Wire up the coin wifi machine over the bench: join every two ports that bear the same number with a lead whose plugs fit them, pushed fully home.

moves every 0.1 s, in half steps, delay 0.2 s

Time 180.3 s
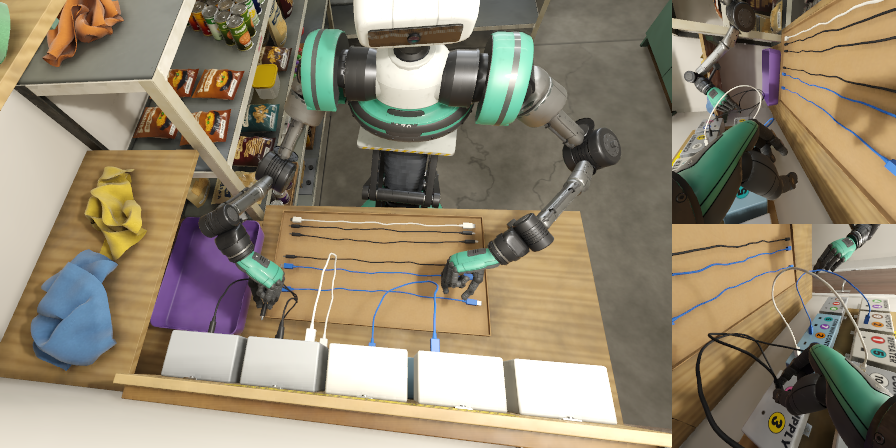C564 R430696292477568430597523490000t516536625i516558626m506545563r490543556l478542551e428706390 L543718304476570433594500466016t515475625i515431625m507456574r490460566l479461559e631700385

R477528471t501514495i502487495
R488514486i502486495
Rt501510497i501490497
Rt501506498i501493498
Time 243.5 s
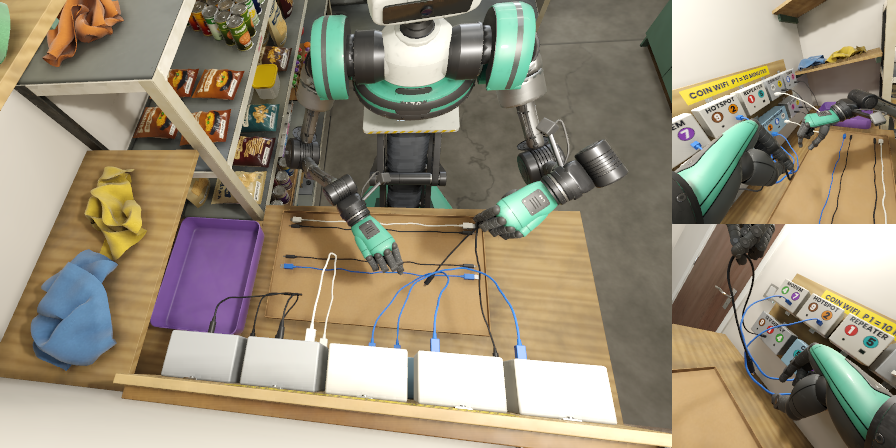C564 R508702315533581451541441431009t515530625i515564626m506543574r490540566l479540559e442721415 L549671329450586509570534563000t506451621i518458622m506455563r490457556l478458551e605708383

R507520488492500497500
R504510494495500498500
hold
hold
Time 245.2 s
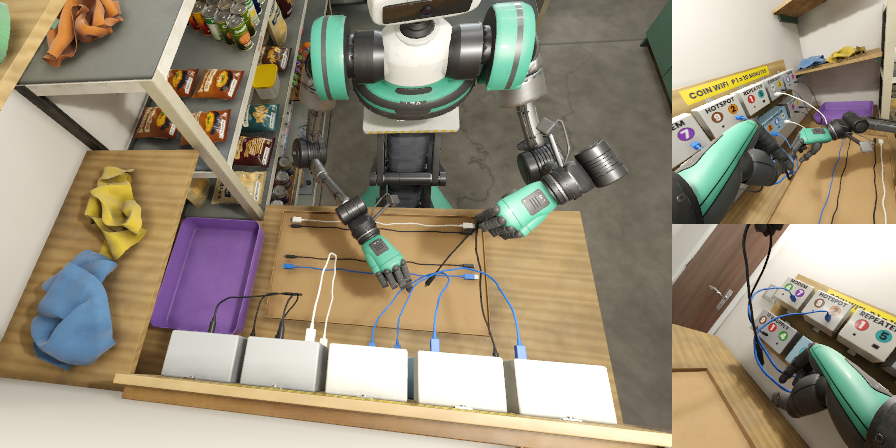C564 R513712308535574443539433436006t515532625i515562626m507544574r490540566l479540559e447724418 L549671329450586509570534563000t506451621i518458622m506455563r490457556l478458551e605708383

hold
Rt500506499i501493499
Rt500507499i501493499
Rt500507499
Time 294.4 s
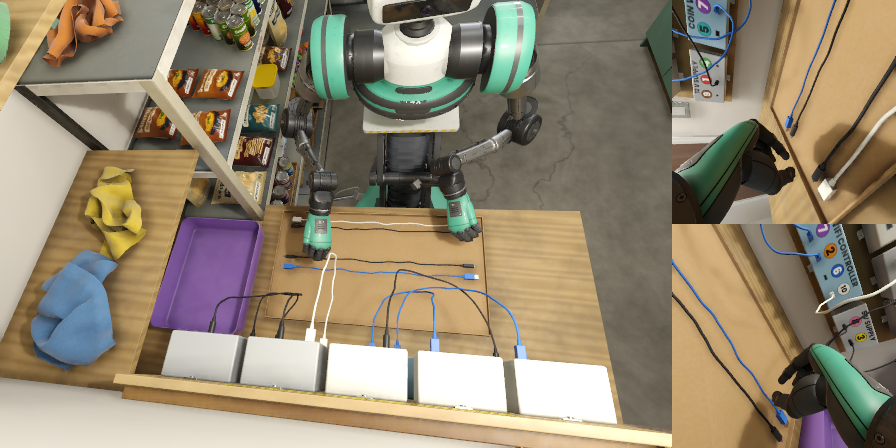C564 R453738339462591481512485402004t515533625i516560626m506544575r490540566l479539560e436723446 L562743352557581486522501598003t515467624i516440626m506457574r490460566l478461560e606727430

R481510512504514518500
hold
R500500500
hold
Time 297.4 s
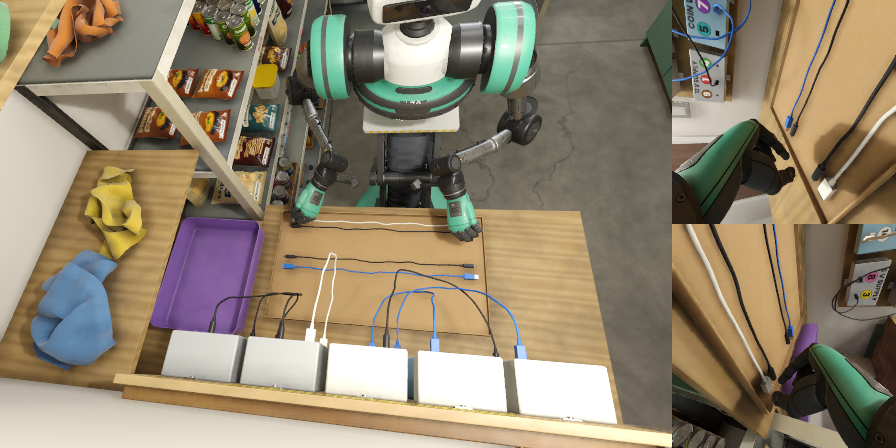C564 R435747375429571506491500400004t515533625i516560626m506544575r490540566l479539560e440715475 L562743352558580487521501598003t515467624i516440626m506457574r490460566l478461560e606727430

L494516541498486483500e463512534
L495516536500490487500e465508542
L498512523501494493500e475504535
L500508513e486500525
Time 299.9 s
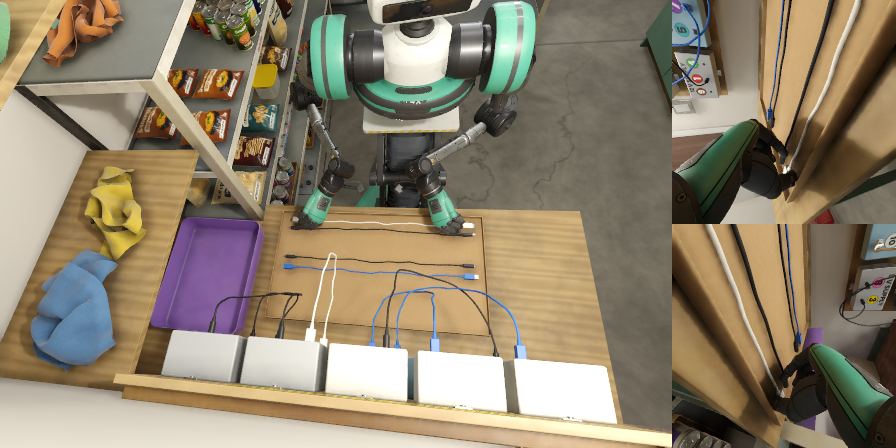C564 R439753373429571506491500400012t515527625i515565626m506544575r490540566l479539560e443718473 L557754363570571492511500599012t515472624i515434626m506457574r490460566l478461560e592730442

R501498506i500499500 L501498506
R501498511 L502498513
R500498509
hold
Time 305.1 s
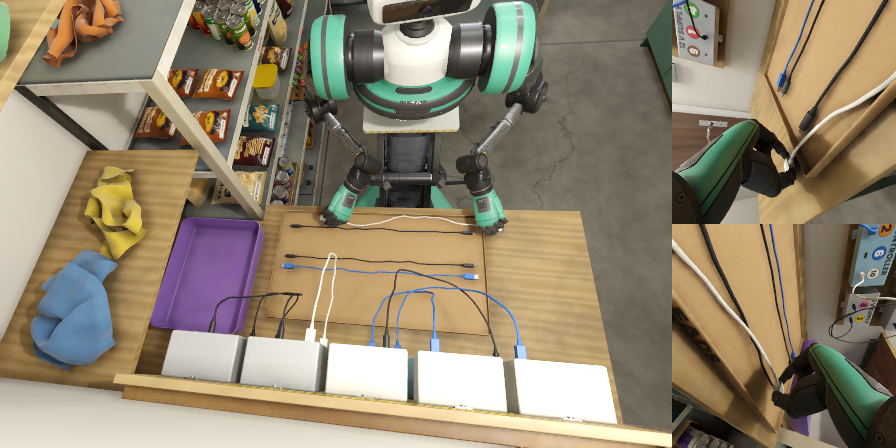C564 R459747371429571506491500400005t516533624i515560626m507545562r490543556l478542551e454725465 L582753360553584493511502599008t515470624i516438626m507455563r490457556l478458551e614721453

Lt500501500m500503504r500503503l501503503
Li499498500m500502508r500502506l500502505
Lm500501507r500501504l500501503
Lr500500503l500500502
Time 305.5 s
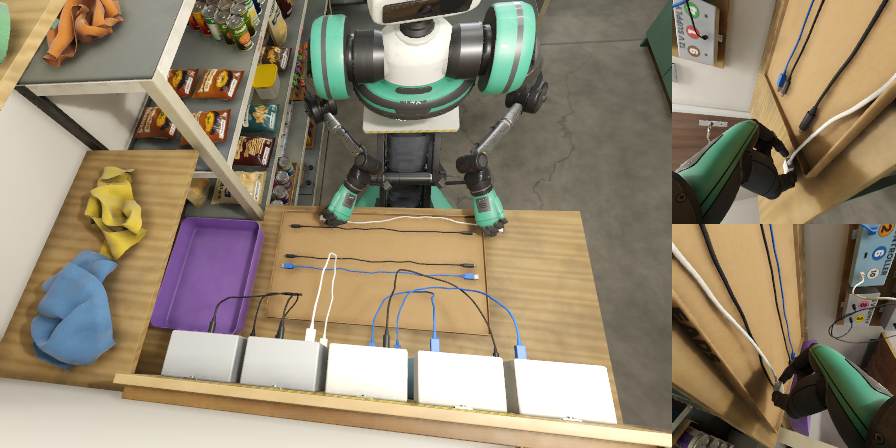C564 R459747371429571506491500400005t516533624i515560626m507545562r490543556l478542551e454725465 L582753360553584493511502599012t515473624i516434626m507457566r490460558l479461553e614721453

Rt499510498 Lm499499504r500500502l500499503
Lr500500502
Lr500500502
Lr500500502l501500501
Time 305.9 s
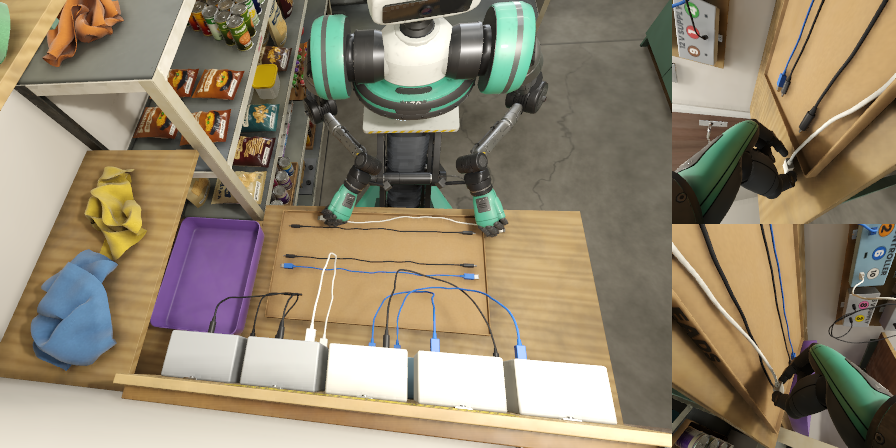C564 R459747371429571506491500400005t515533625i515560626m507545562r490543556l478542551e454725465 L582753360553584493511502599013t515473624i515433626m506457573r490460563l478461557e614721453

Lr500500502
L498500501500502500500r500500502
L492498502502508499500l500501501
L487498504502512499500t500497500i500504500
L484498504502512499500t501495499i501506499
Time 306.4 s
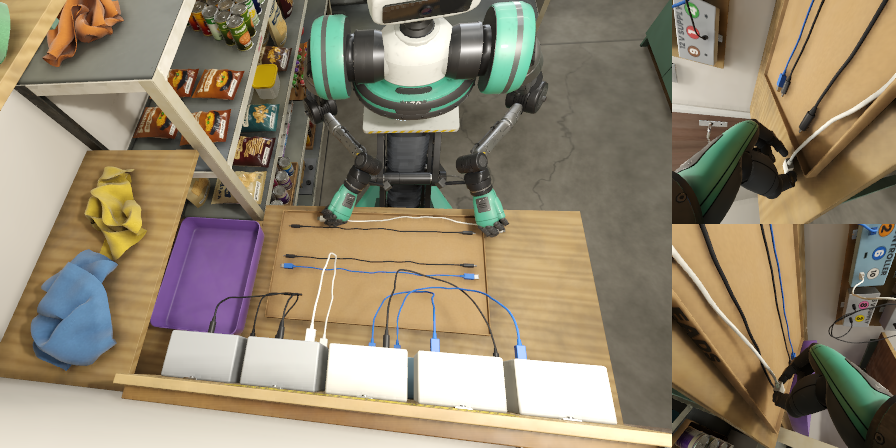C564 R459747371429571506491500400005t514533625i515560626m507545562r490543556l478542551e454725465 L582753360553584493511502599013t515473624i515433626m506457574r490460565l479460559e614720453

L484498504502510499500t500498500i500503500
hold
L496498500
Li500501500
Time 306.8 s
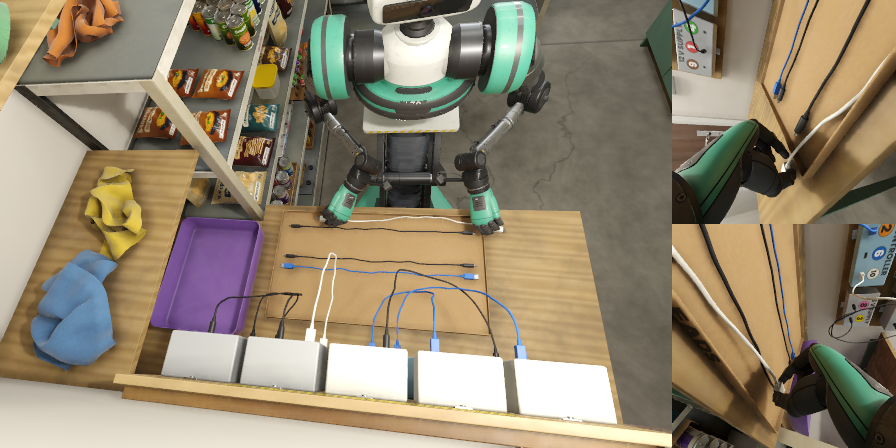C564 R459747371429571506491500400005t514533625i515560626m507545562r490543556l478542551e454725465 L579753361553584490519500598007t515469624i516438625m506457574r490460566l478461559e615720452

Lt500496500i500505500
Lt500495500
Lt500499500i500502500
Lt500494499i501507498r500500499
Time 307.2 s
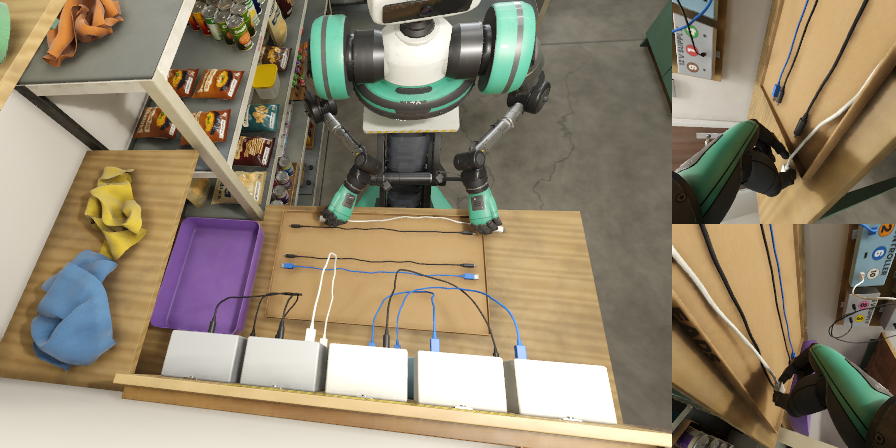C564 R459747371429571506491500400005t514533625i515560626m507545562r490543556l478542551e454725465 L578753361553584489520500598006t515468624i516439626m506457574r490460566l478461559e615720452

Rt502510497 L503500501t500498500i500501500r500499500
L504500500
L504500500
L504500498i500499500
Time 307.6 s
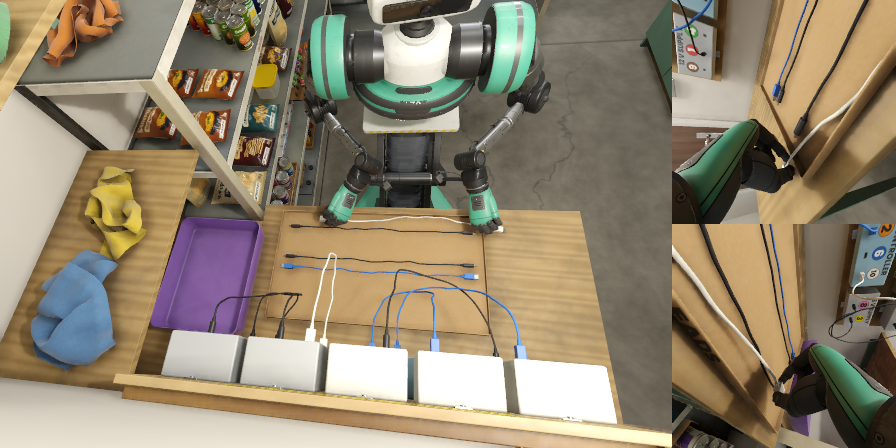C564 R459747371429571506491500400005t515533625i515560626m507545562r490543555l478542551e454725465 L579753361553584489520500598000t515464624i516443625m506457574r490460566l478461559e615720452

hold
L502500499r500501500
Lt500499500i500501500
Lt500495500i500505500
Lt500495500
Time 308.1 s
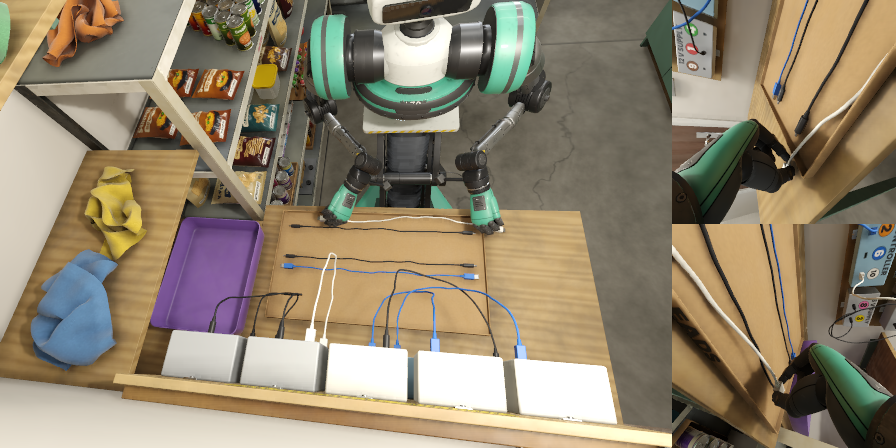C564 R459747371429571506491500400005t515533625i515560626m507545562r490543556l478542551e454725465 L580753361553584489520500598000t515465624i516442625m506456574r490460566l478461559e616720452

Lt500495500i501506500
Lt500494498i501506498
Lt501486495i502514495m500500498r500499498l501499498
Lt502479492i504521491m501500497r500500497
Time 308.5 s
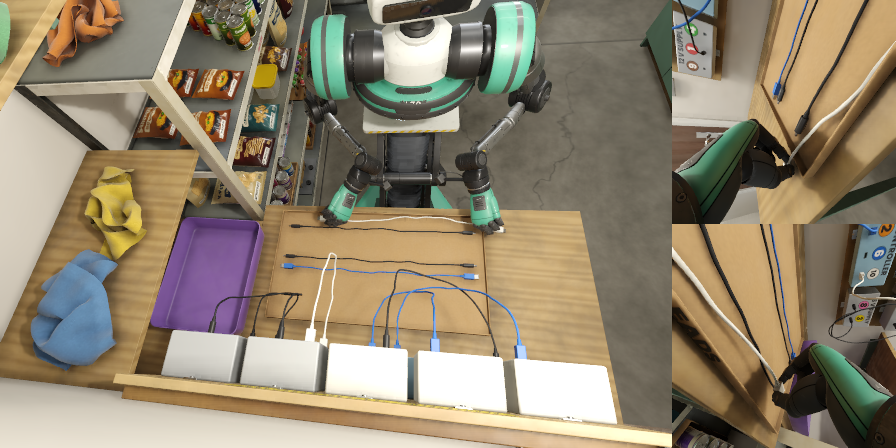C564 R459747371429571506491500400005t515533625i515560626m507545562r490543555l478542551e454725465 L580753361553584489520500598000t515462625i516445626m506456574r490460566l478461559e616720453

Lt502478492i504522491l501500497
Lm500500497r500500497l500500498
Lm500500497r500500497l500500498
Lm500500497r500500497l500500498
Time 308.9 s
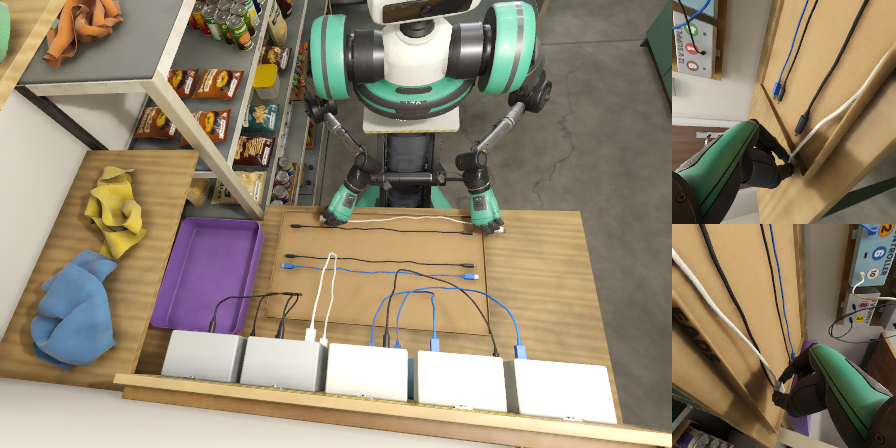C564 R459747371429571506491500400005t515533625i515560626m507545562r490543556l478542551e454725465 L580753361553584489520500598000t515461625i516446626m507456571r490460563l479461557e616720453

Lm500500497r500500497l501499498
hold
Lm500500497r500499497l500499498
R501488497 L496490497499502498500
R500474491501498502500 L490472494m500500497l500500498
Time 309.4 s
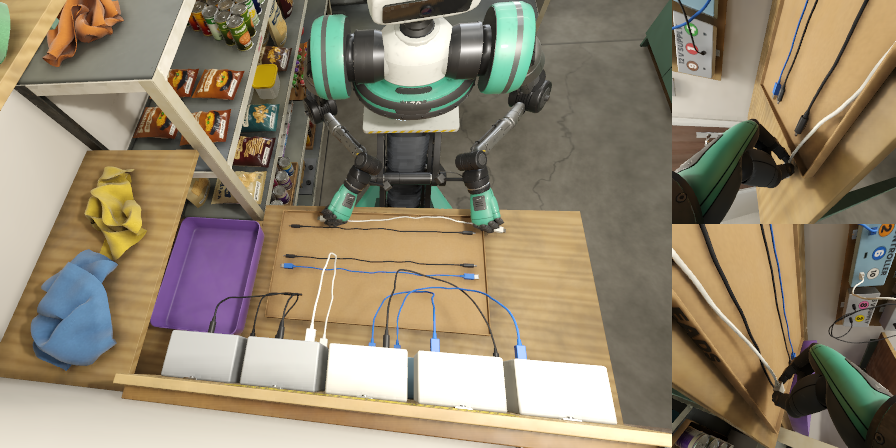C564 R459747371429571506491500400005t515533625i515560626m507545562r490543556l478542551e454725465 L580753361553584489520500598000t515461625i516446626m506456567r491460559l479460554e616720453

R500462473503492505500t500509497 L472458480499508494500m500499498r499499498l500499498
R500456451504488507500 L448456463499516489500
R501456430506482508500e498518425 L428460449497524486500
R499458418507478510500 L416464443497530486500m500499499r500498499
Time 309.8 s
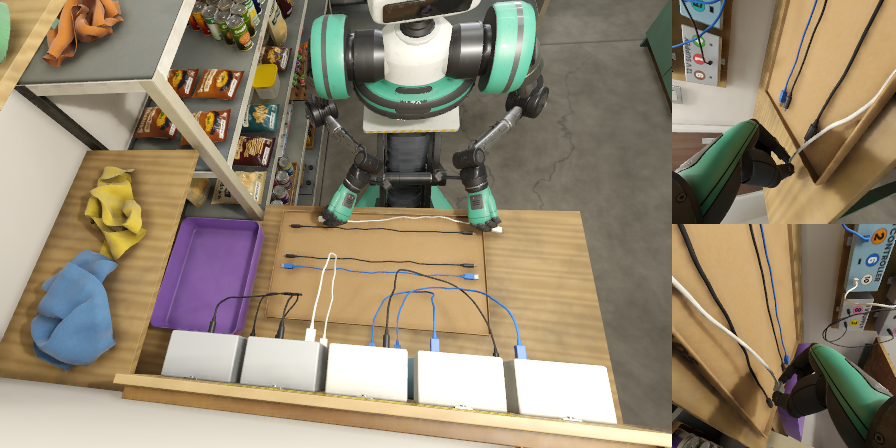C564 R459741367427569505494501400005t515533625i515560626m507545562r490543555l478542551e455727462 L576747358555582486524500597000t515461625i516446626m506456564r490459557l479459551e614722449

R494456416506472508500t501510497 L413460447496536488500
R491452419506468504500t501512497i502487496 L413450456496538493500
R487444428504466500500t502514496i503486495 L417442463496538497500
R481436436503466496500t502516495i503484494 L421438466496540502500
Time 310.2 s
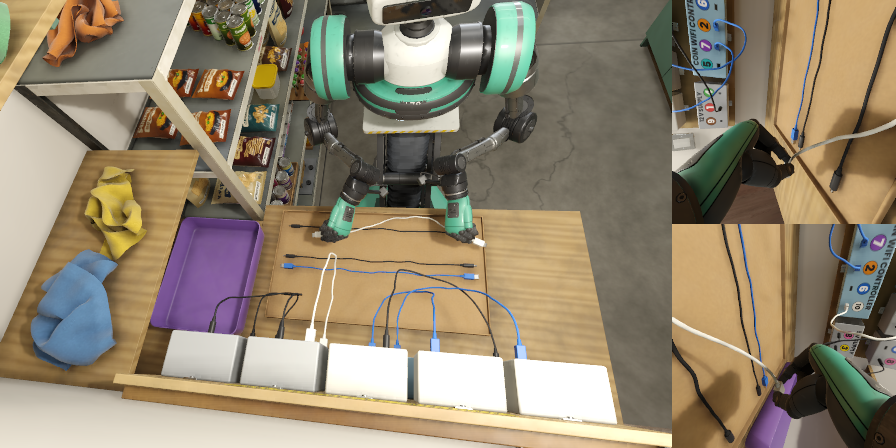C564 R458731350423564495511506401005t515533624i515560626m507545562r490543555l478542551e454730445 L558738346558576471546499589000t515461625i516446626m506455563r490457556l478458551e604728433

R478430442502464495500t502517494i503482493 L422436469497540504500
R475426445501462493500t502519493i502481492 L421432472496540504500
R472426449500462491500i503481493 L420432470496540502500
R472424452502462490500 L420434468496538502500e473478413
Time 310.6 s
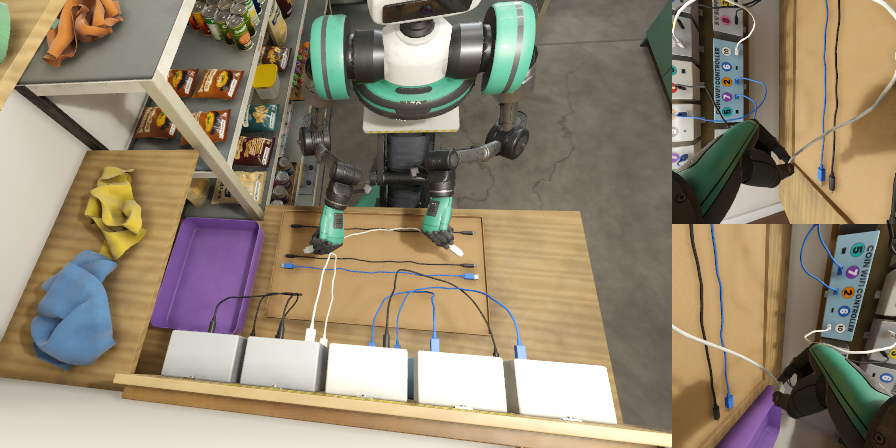C564 R455718335428566477536508407004t515533624i516559626m507545562r490543555l478542551e450728432 L541725338547575454569500573000t515461625i516446626m506455563r490457556l478458551e596729419

R470424452500462491500 L418436465496536500500e482464402
R472426452501462493500 L417440463496536500500e488454399
R480446463500472496500 L439456472497528499500e487462428
R490476485 L473480486e494482470
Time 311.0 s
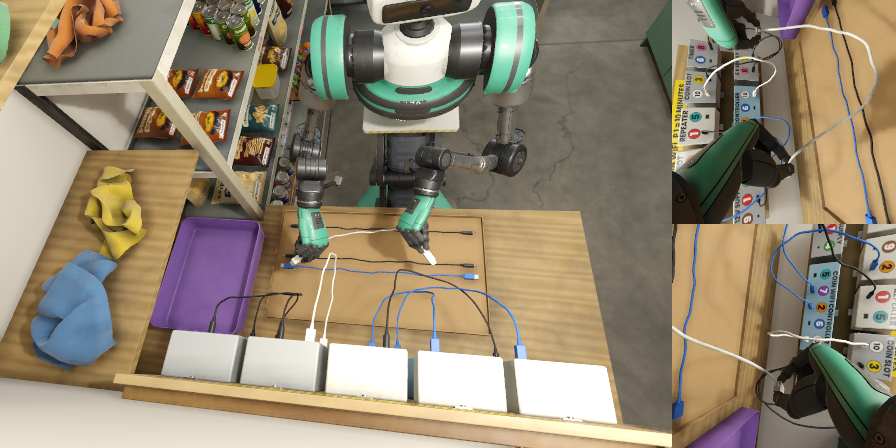C564 R449702324441570460561506421004t514534624i518560626m507545562r490543555l478542551e444723420 L523711330533573441586502551000t515461625i516446626m506455563r490457556l478458551e589725401

R499494498t504518494
Rt504513496i500486495
Rt504508498i499491497
R500500500499500498500
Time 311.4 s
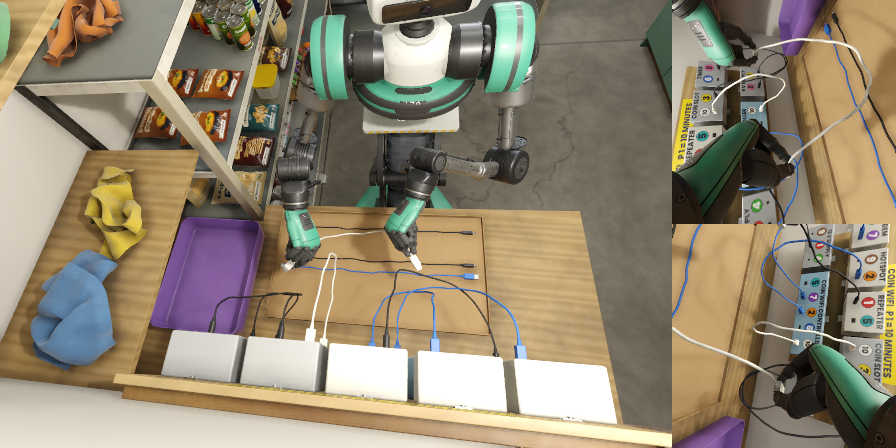C564 R447697321446571455568505427004t514534624i518560626m507545562r490543555l478542551e441720414 L516707327528573438590502543000t515461625i516446626m506455563r490457556l478458551e587719392

hold
Rt500509497 L501500497
R501500502
hold
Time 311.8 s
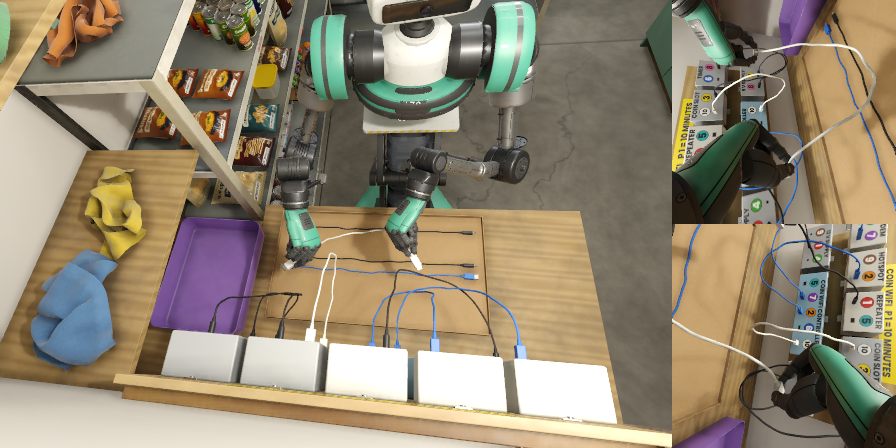C564 R447697321446571454568504426005t517533625i515560626m507545562r490543555l478542551e441720414 L517707327528573438590502543000t515461625i516446626m506455563r490457556l478458551e588720392

hold
hold
hold
R498494496500498500500 L495496498500504500500
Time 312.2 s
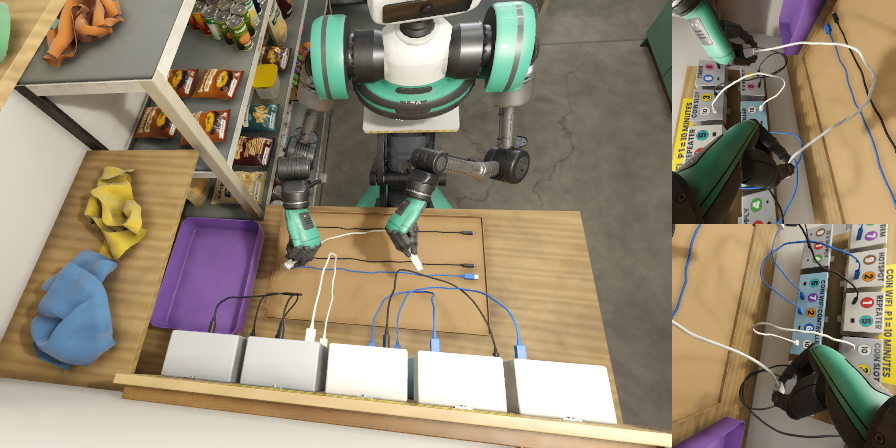C564 R447697321446571454568504426005t516533624i516560626m507545562r490543555l478542551e441720414 L517707327528573438590502543000t515461625i516446626m506455563r490457556l478458551e588720392

R488472479500486500500 L465480484497516499500e500472460
R476448461499472498500 L437460467495530498500e498444428
R472440452498466496500t501510498i502490497m500500501 L427456456496538496500e494436425
R472442452498466496500t501512497i502488496 L427460456496540497500e493436436
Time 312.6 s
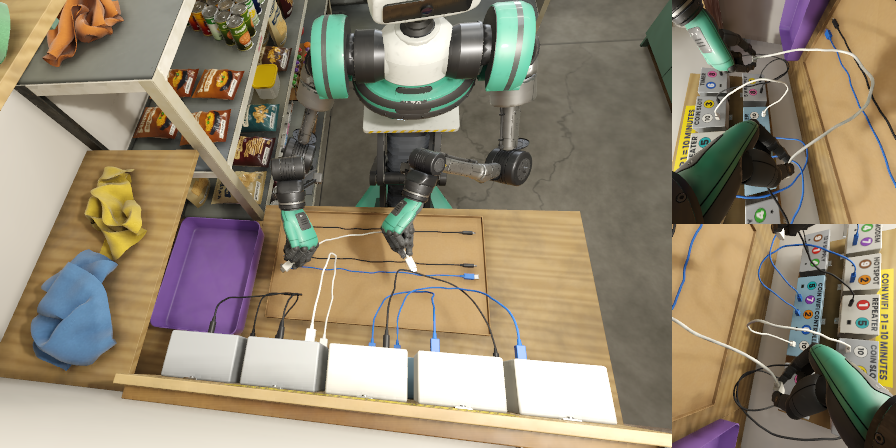C564 R446693318449571451573504431005t516533624i516560626m507545562r490543555l478542551e440719412 L512704325524572435593502536000t515461625i516446626m506455563r490457556l478458551e588718389

R472444453498466496500t501514496i502486495 L432466453496540500500e495440445
R471442454498464496500t501516495i502484494 L438472451496538500500e496438451
R471444454498462496500t501518494i503483493 L445490443498532501500e491444460
R471446454496462497500t501519493i503481492 L451504433498522501500e480458472
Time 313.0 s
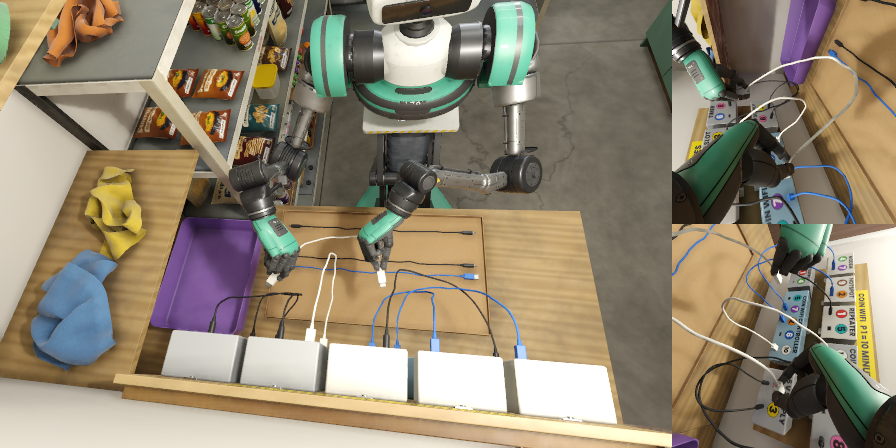C564 R440681307465571439588502452005t516533625i516560626m507545563r490543555l478542551e436709400 L496697314506569428600500509000t515461625i516446626m506455563r490457556l478458551e586704374

R471452450497462495500 L455524422498512501500
R472454444497462495500t502517494i503484494 L456534417
R476462443498468496500t502518494i503482493 L461538417501502502500
R482474442498478496500t502519494 L464536424
